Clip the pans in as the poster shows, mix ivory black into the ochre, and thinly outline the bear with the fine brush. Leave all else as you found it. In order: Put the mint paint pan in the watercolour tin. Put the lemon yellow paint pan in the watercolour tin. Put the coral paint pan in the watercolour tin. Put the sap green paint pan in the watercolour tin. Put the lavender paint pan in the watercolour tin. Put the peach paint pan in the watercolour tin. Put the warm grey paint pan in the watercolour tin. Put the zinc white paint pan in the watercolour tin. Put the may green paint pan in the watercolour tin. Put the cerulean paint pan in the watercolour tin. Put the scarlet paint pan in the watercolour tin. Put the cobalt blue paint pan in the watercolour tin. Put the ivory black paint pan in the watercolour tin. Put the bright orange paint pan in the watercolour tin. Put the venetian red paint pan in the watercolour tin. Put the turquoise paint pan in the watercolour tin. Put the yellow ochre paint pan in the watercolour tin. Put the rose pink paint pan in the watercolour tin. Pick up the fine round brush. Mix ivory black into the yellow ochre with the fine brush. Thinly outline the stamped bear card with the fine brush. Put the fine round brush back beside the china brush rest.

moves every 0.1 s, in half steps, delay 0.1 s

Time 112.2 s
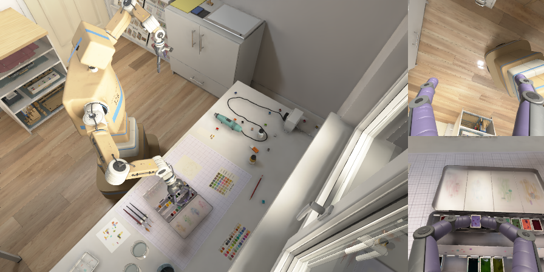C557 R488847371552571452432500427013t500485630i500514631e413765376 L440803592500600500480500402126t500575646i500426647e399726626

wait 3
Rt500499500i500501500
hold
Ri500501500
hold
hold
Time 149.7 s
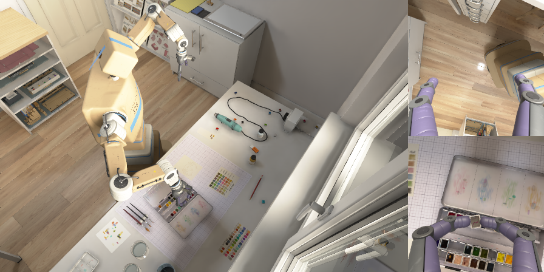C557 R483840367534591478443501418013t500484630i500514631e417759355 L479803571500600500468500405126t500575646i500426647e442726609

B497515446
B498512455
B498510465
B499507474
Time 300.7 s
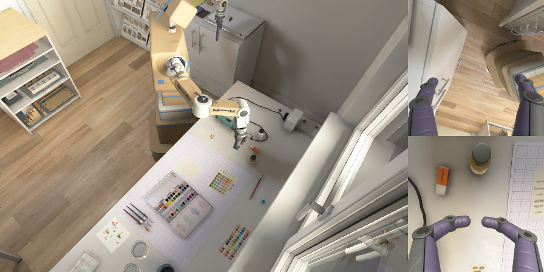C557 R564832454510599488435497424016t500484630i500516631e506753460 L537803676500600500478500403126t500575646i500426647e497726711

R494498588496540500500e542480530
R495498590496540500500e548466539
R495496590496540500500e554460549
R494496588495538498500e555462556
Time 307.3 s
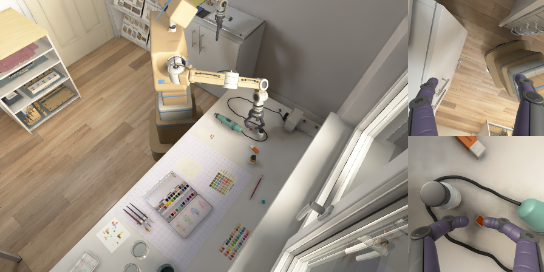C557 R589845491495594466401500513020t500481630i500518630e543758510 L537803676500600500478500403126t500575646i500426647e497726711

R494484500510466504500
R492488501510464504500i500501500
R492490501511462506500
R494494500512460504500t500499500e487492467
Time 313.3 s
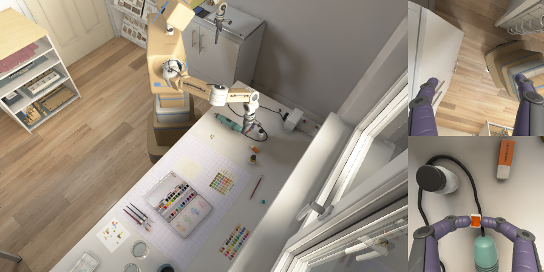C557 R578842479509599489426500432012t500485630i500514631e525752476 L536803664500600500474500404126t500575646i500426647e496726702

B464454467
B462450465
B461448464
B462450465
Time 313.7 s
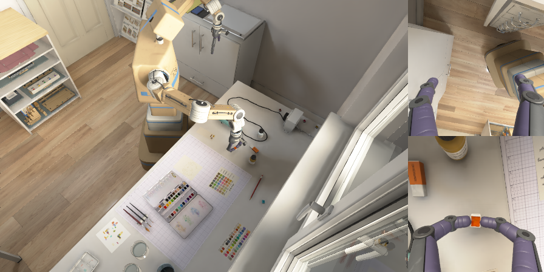C557 R554842447509599489420500439012t500485630i500514631e502752450 L529803636500600500465500406126t500575646i500426647e494726678

B465454467
B470460471
B475467476
B482476483
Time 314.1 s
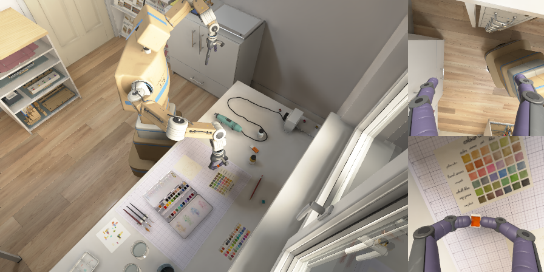C557 R529842419508599488415500447012t500485630i500514631e477752426 L521803609500600500456500410126t500575646i500426647e490726654

B490485490
hold
hold
hold
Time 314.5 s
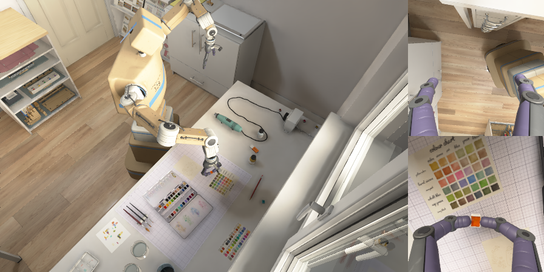C557 R522842412507599488414500449012t500485630i500514631e467752418 L519803601500600500454500411126t500575646i500426647e488726645

hold
hold
hold
hold
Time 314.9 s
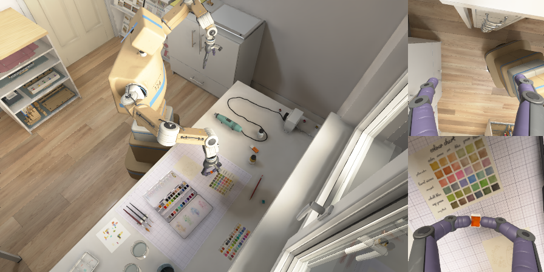C557 R522842412507599488414500449012t500485630i500514631e467752418 L519803602500600500454500411126t500575646i500426647e488726645

R484496487500496500500
R468494468500490500500
R450492445500484500500
R438492432500480500500
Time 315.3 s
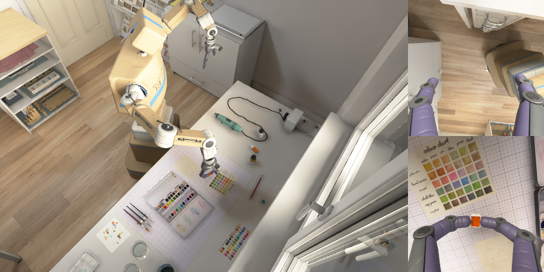C557 R517842406508599488417500443012t500485630i500514631e461751413 L519803602500600500454500411126t500575646i500426647e488726645

R434492425500478500500
R431494424500478500500e432510458
R438496430500478500500
R447502442500482500500
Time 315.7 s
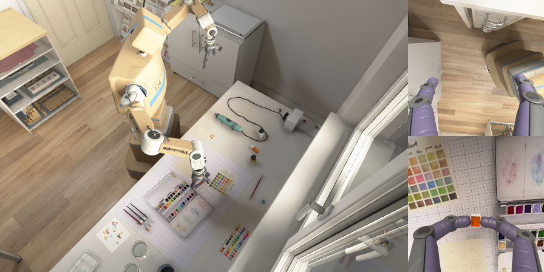C557 R505841392509599490426500433012t500485630i500514631e450752406 L519803602500600500454500411126t500575646i500426647e488726645

R464508463500486500500
R478512478498492501500
R490508491498496501500
hold
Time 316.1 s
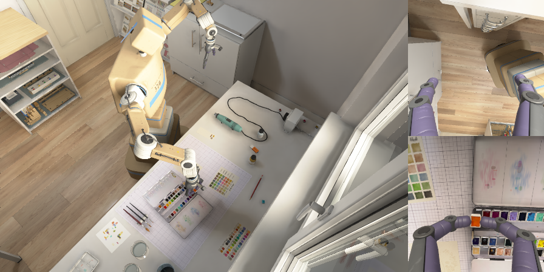C557 R499844384510599491432500426012t500485630i500514631e443754403 L519803602500600500454500411126t500575646i500426647e488726645

hold
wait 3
R497496503
hold
hold
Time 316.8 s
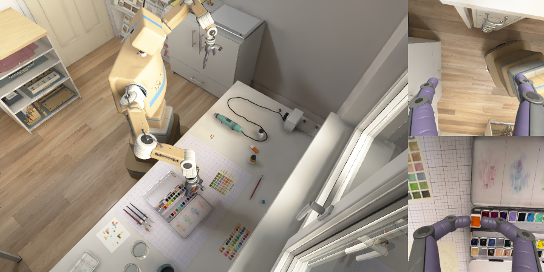C557 R498844384510599490432500426012t500485630i500514631e442754403 L519803602500600500454500411126t500575646i500426647e488726645

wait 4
R498504501
R499512498499502498500e504516499
R499514498e504520500
R497510499e504516500
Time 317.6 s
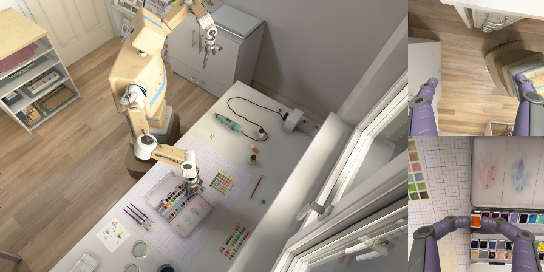C557 R499846384510599490432500427012t500485630i500514631e442755402 L519803602500600500454500411126t500575646i500426647e488726645

hold
R497498503
hold
hold
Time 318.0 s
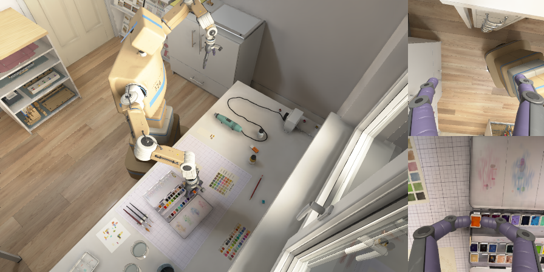C557 R499847384511599490432500427012t500485630i500514631e442757402 L519803602500600500454500411126t500575646i500426647e488726645

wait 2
Rt500501500i500499500
Rt500501500i500499500
Rt500498500i500502500
Rt500497500i500503500
hold
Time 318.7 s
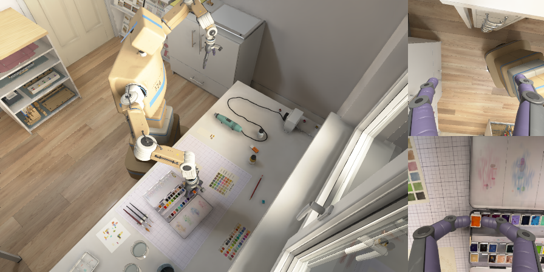C557 R499847384511599490432500427016t500483630i500515631e442757402 L519803602500600500454500411126t500575646i500426647e488726645

Ri500502500
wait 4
R499494503t500503499i500497499
Rt500504498i500495497
R496494501t500506500i500495500
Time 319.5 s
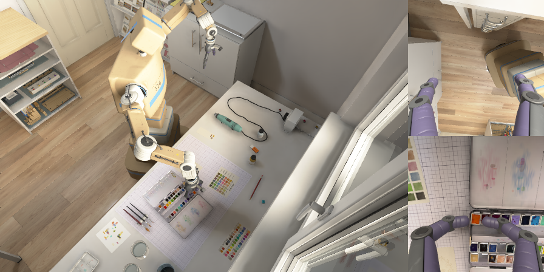C557 R499847384511599490432500427018t500482630i500517631e442757402 L519803602500600500454500411126t500575646i500426647e488726645

Ri500496501
Ri500497501
R498496501t500503500i500495500
Rt500504500i500495500
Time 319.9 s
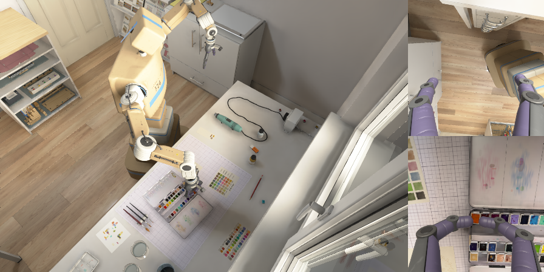C557 R498847384511599490432500427007t500488630i500512631e442757402 L519803602500600500454500411126t500575646i500426647e488726645

Rt500504500i500495500
Rt500504500i500495500
Rt500504500
R497498503t500501499i500497498
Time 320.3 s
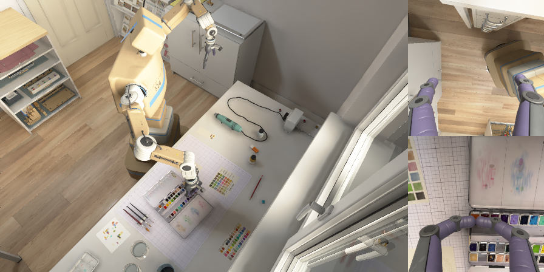C557 R498847384511599490432500427000t500492630i500506631e442757402 L519803602500600500454500411126t500575646i500426647e488726645

R497502503500498500500t500502498i500496497
R498502501500492500500i500495497
R498500501500488500500i500496498
R499496503500490500500
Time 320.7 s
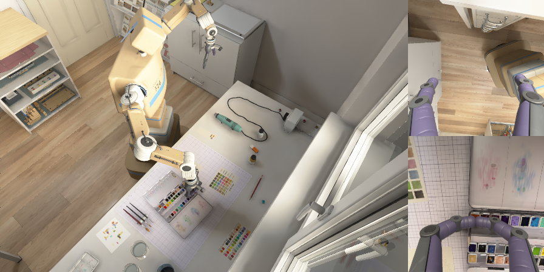C557 R498848384511599491434500425000t500493630i500505630e442757402 L519803602500600500454500411126t500575646i500426647e488726645

R499498503
R499500503t500504498i500493497
R497502503i500493496
hold
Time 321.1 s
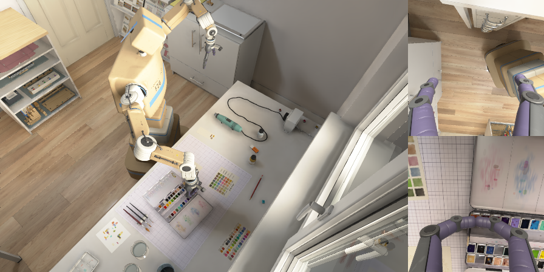C557 R498848384511599491437500423000t500493629i500505630e442757402 L519803602500600500454500411126t500575646i500426647e488726645

hold
R496502501
R496504500
hold
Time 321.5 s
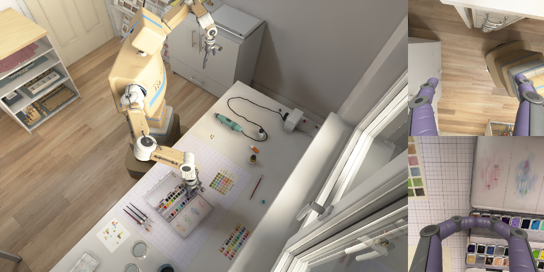C557 R498848384511599491437500423000t500493629i500505630e442758402 L519803602500600500454500411126t500575646i500426647e488726645

hold
R496494501
R499488503
R506488509503508497500
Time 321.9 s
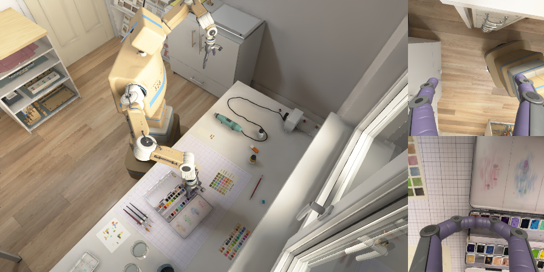C557 R498848384511599491437500423000t500493630i500505630e442758402 L519803602500600500454500411126t500575646i500426647e488726645

R512492514505514496500
R510498513
R505502507502504499500
R499504503
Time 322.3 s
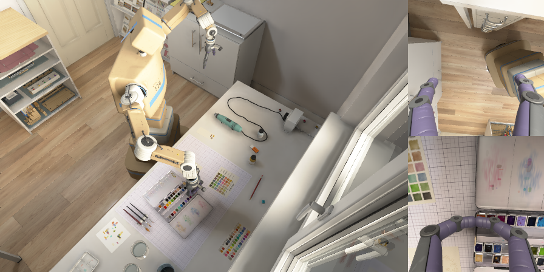C557 R500847386512599493432503427000t500493630i500505630e442757402 L519803602500600500454500411126t500575646i500426647e488726645

R498504501
hold
R496502501
hold
Ri500494498
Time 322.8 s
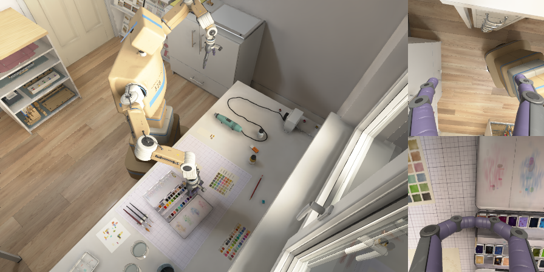C557 R500848386513599493432504427000t500493630i500505629e443758402 L519803602500600500454500411126t500575646i500426647e488726645

hold
R496494501t500502499i500497499
R496488501t500497500i500503501
R492488497496500501500t500494500i500508500
R487490494495500504500i500507500
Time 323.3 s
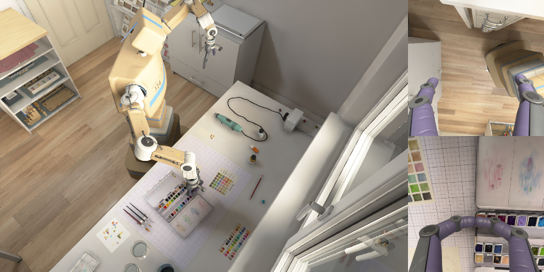C557 R500847385512599493432503427001t500490630i500507630e442757402 L519803602500600500454500411126t500575646i500426647e488726645

R487494494495500504500t500491500i500511500
hold
hold
R499496503t500499500
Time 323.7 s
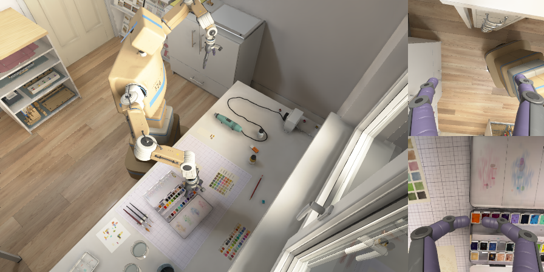C557 R498846384510599491432500427018t500482630i500517630e442757402 L519803602500600500454500411126t500575646i500426647e488726645

hold
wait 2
R496496500505500496500t500505500i500495500
R495496498509500490500t500506500
hold
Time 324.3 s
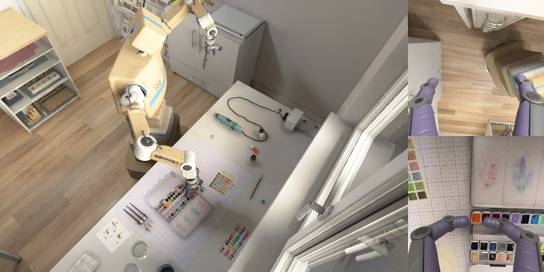C557 R498846384511599492432501427018t500482630i500518630e442757402 L519803602500600500454500411126t500575646i500426647e488726645

Rt500503500i500495500
R499496503t500502500i500495500
Rt500503500
Rt500503500i500495500
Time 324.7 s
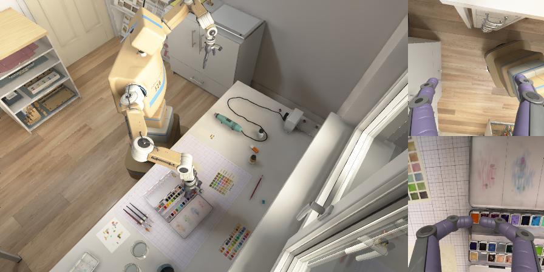C557 R498846384514599495432506427007t500488630i500511630e439758401 L519803602500600500454500411126t500575646i500426647e488726645

Rt500504500i500495500
Rt500504500i500495500
Rt500504500
R498498501t500500499i500498499
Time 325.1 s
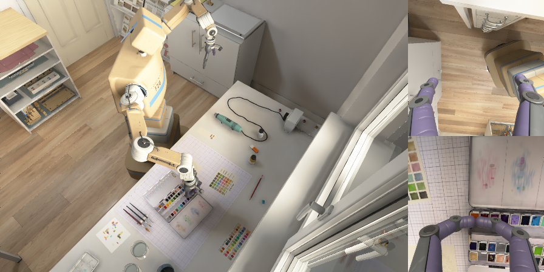C557 R498846384514599495432506427000t500492630i500506631e439758401 L519803602500600500454500411126t500575646i500426647e488726645

R498500501t500501499i500496498
R499502503t500502498
R499504503i500496498
R497504503t500502499
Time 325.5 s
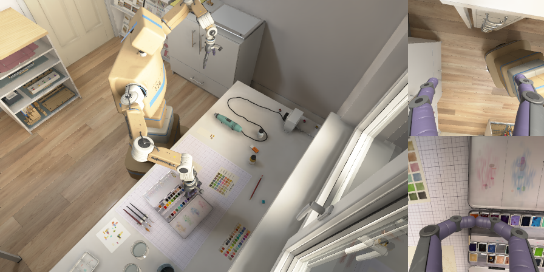C557 R498847384514599495432506427000t500492630i500505631e439758401 L519803602500600500454500411126t500575646i500426647e488726645

R496504501
Rt500504498i500494497
hold
Ri500494497
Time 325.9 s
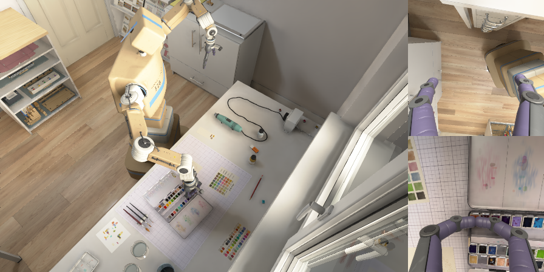C557 R498848384515599494432506427000t500493629i500505630e439758401 L519803602500600500454500411126t500575646i500426647e488726645

hold
hold
hold
R499484503t500502499i500496498
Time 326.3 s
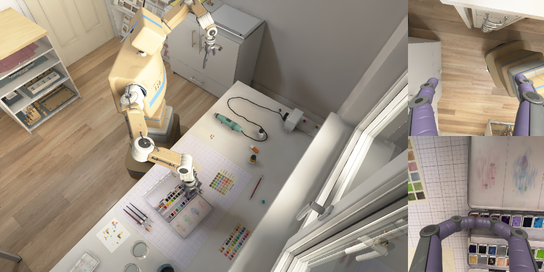C557 R498848384514599494432506427000t500493629i500505630e439758401 L519803602500600500454500411126t500575646i500426647e488726645

R499466503499500503500t500503499i500495498
R499446503497500503500t500500499i500498498
R499436503t500496500i500504500
R499432503497500503500t500492500i500510500
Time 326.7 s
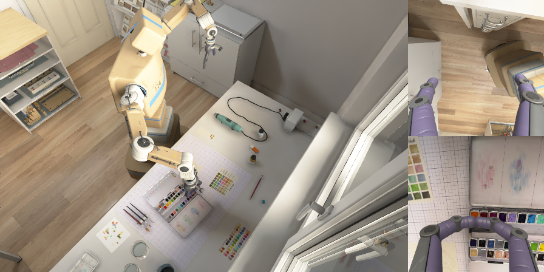C557 R498843384513599494432505427000t500492630i500505630e439756401 L519803602500600500454500411126t500575646i500426647e488726645

R497436503495500504500t500494501i500508501
R500444504t500494501i500508501
R499456503497500503500t500497500
R499474503
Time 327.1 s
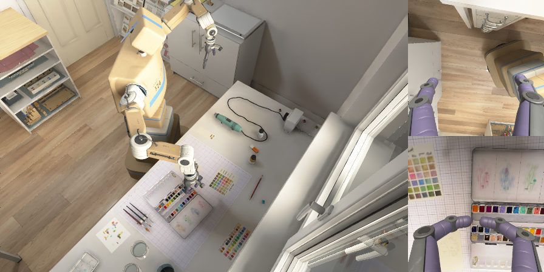C557 R498830384512599491432502427012t500485630i500514631e439752402 L519803602500600500454500411126t500575646i500426647e488726645

Ri500501500
hold
hold
hold
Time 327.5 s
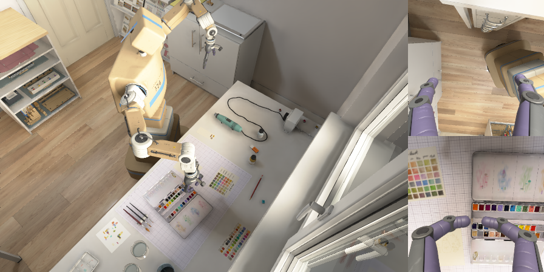C557 R498827384511599491432500427016t500483630i500516631e440751402 L519803602500600500454500411126t500575646i500426647e488726645

hold
B501502504
B506508515
B513517532
B519525547
B523532560
